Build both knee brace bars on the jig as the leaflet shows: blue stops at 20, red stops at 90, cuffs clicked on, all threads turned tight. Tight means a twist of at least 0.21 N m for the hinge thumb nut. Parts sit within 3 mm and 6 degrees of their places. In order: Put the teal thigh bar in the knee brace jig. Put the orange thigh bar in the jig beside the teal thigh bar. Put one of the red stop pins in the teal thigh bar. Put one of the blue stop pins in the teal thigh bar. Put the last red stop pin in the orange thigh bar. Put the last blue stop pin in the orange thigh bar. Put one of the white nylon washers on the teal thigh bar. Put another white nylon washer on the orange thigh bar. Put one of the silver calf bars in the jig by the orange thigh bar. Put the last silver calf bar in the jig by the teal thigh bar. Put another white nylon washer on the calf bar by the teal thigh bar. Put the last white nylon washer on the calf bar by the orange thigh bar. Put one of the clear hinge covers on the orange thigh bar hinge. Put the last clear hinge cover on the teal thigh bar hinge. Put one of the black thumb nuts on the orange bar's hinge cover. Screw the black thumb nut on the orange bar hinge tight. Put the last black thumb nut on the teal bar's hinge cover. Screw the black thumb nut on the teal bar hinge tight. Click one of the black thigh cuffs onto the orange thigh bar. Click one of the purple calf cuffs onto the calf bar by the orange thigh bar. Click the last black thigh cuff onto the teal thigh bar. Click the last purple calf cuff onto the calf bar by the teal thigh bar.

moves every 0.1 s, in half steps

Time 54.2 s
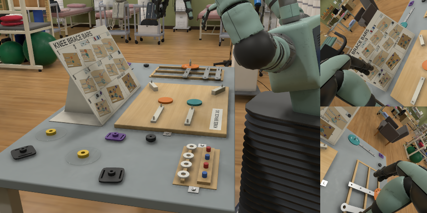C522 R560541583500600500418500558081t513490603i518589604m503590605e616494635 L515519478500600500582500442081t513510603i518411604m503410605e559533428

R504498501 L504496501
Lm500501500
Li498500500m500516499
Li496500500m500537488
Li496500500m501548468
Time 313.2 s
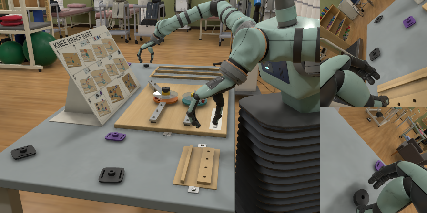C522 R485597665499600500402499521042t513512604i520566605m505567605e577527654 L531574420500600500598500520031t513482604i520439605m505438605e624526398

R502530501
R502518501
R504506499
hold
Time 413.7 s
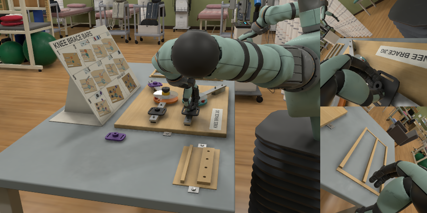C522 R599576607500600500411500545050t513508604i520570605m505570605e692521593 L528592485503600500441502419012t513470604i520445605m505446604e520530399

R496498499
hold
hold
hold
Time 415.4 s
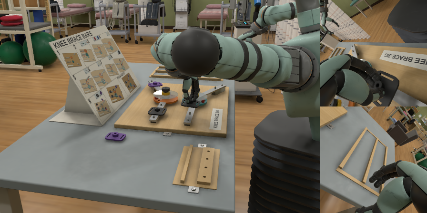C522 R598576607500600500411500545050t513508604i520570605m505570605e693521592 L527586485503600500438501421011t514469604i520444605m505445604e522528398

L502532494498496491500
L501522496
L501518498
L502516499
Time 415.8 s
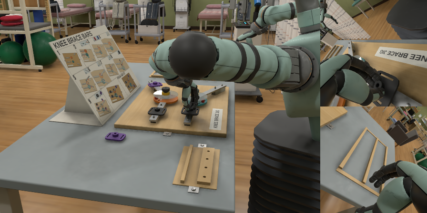C522 R598576607500600500411500545050t513508604i520570605m505570605e693521592 L527592484505600499439502421011t514469604i520444605m505446604e521530398

L502516501
L502516501
L502516499
L503520497
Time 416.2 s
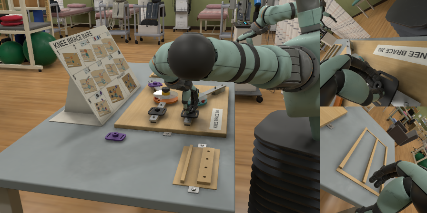C522 R598576607500600500411500545050t513508604i520570605m505570605e693521592 L527594484505600499439502421011t513469604i520445605m505446604e520531399

hold
hold
L502508499501500498500
L502498499
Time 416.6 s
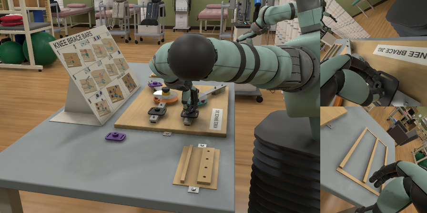C522 R598576607500600500411500545050t513508604i520570605m505570605e692521592 L527594484506600499439502420011t513469603i520445605m505446604e520531399

L503496497
hold
hold
hold
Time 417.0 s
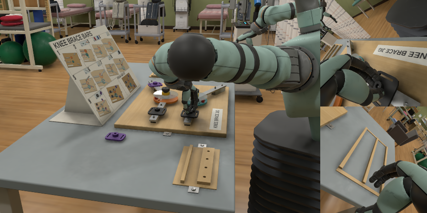C522 R598576607500600500411500545050t513508604i520570605m505570605e693521592 L527594484506600499439503420011t513469604i520445605m505445605e520531399

Lt500495499m500502500
Lt500498500i500501500m500501500
Lt500501500i500499500m500499500
L502498499t500501500i500498500
Lt501502500i500497500m500498500
Lt501503500i500497500m500497500
Lt501504500i500497500m500496500
Lt501504500i500499500
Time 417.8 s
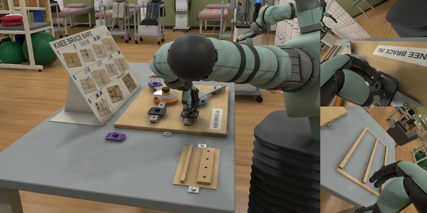C522 R598576607500600500411500545050t513508604i520570605m505570605e693521592 L527594484506600499439503421019t513472604i520441605m505441605e520531399

Lt500504500i500501500m500499500
Lm500502500
L501494498m500503500
L501472498
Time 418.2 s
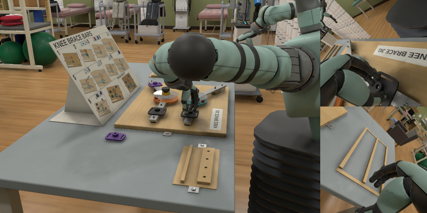C522 R598576607500600500411500545050t513508604i520570605m505570605e693521592 L527593484506600499439503420021t513475604i520442605m505442605e520531399

L501450498t500503500m500501500
L499438498500496500500t500504500m500499500
L495438497500492500500t500505500i500498500m501497500
L488456493500486500500t500505500i500497500m501496500
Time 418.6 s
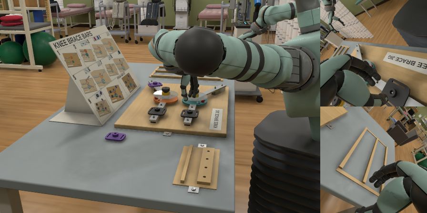C522 R598576607500600500411500545050t513508604i520570605m505570605e693521592 L527582484505600499442503419024t513479604i520442605m505442605e523528396

L478478488500478500500
L471490486500470500500
L467496483499464502500
L468498481499464502500
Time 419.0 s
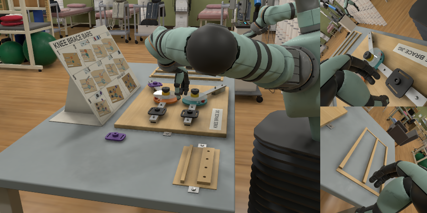C522 R598576607500600500411500545050t513508604i520570605m505570605e693521592 L519579481505600500464502407030t513482604i520439605m506439605e528526392

L468498481499464502500
L465498482499464502500
L465496482499464502500
L465496482499464502500
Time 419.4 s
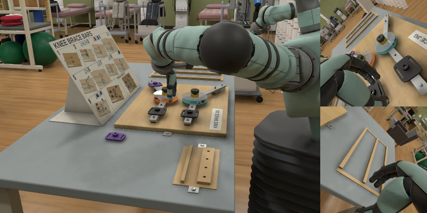C522 R598576607500600500411500545050t513508604i520570605m505570605e693521592 L511579477504600501492502400030t513482604i520439605m506439605e534524388

L467498483499464502500
L467498483499464502500
L466496481499462502500
L466496481499462502500e510502492
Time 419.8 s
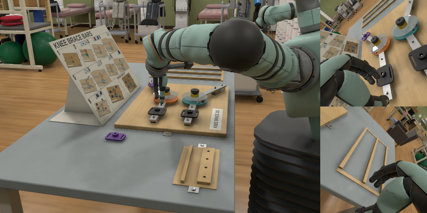C522 R598576607500600500411500545050t513508604i520570605m505570605e693521592 L503579473503600502521501402030t513482604i520439605m506439605e538523385

L467496483501464502500
L467498483501464502500
L467498483499464502500
L465496482499464502500
